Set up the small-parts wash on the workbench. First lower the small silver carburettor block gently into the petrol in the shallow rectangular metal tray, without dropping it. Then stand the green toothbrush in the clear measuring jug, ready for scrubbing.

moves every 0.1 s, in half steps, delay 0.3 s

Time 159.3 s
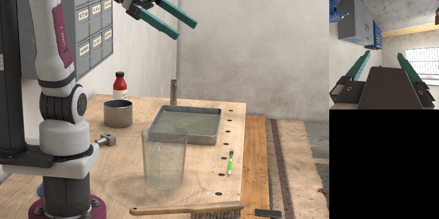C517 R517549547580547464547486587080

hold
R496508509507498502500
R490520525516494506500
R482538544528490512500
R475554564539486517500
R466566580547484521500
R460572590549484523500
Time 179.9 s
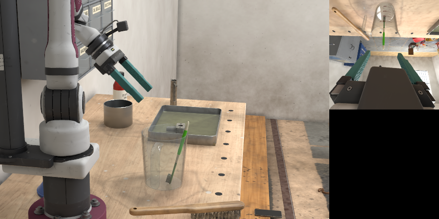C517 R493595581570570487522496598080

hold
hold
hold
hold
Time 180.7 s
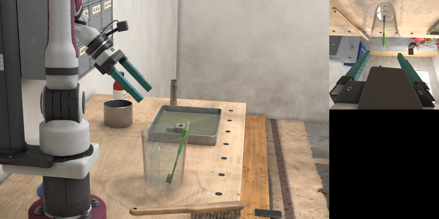C517 R493595581570570487522496598080

hold
hold
hold
hold
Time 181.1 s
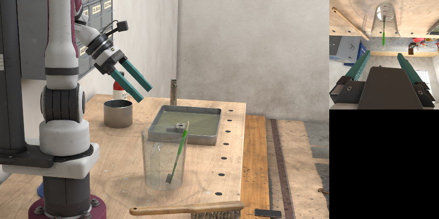C517 R493595581570570487522496598080

done
